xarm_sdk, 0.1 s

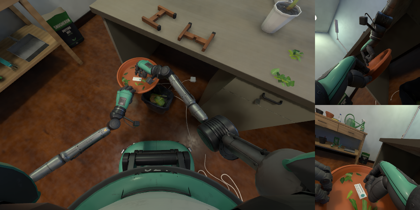R 613 111 564, 10 55 -83, 71 54 45, 0, tips 21 44 81, 18 48 125, 7 44 75, -10 40 66, -22 39 60. L 499 131 544, 70 -15 -70, -66 23 -71, 0, tips 16 -41 124, 22 -53 126, 5 -52 125, -12 -56 120, -27 -54 109. Base. Head -1 51. Camera 208 -2 1100, 35 -2 -94, -2 -100 1
right.set_servo_cartesian([612.8, 111.4, 563.8, 151.4, -19.8, 137.9])
right.set_gripper_position(0)
right.move_thumb(20.9, 43.5, 80.7)
right.move_index(17.5, 47.9, 124.6)
right.move_middle(6.5, 43.7, 74.8)
right.move_ring(-10.2, 39.9, 66.2)
right.move_little(-22.3, 38.8, 59.7)
left.set_servo_cartesian([498.9, 130.5, 544.1, -134.4, 3.5, -105.6])
left.set_gripper_position(0)
left.move_thumb(15.8, -40.7, 124.1)
left.move_index(21.6, -53.3, 126.0)
left.move_middle(4.9, -51.9, 125.3)
left.move_ring(-11.7, -56.5, 120.4)
left.move_little(-27.0, -53.6, 108.7)
base.move(0.0, 0.0, 0.0)
head.move(-1.4, 50.6)

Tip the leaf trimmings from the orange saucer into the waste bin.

right.set_servo_cartesian([613.1, 111.6, 566.6, 151.1, -19.5, 138.1])
right.move_thumb(21.5, 43.9, 80.9)
right.move_index(17.5, 47.9, 124.8)
right.move_middle(6.5, 43.7, 74.7)
right.move_ring(-10.1, 40.0, 66.7)
right.move_little(-22.0, 38.6, 60.0)
left.set_servo_cartesian([500.3, 130.5, 546.8, -133.5, 3.7, -105.6])
left.move_thumb(16.8, -77.8, 103.1)
left.move_index(18.1, -25.6, 111.1)
left.move_middle(5.0, -38.2, 116.7)
left.move_ring(-11.7, -52.9, 119.0)
left.move_little(-26.9, -53.7, 108.5)
base.move(-0.1, 0.1, 0.0)
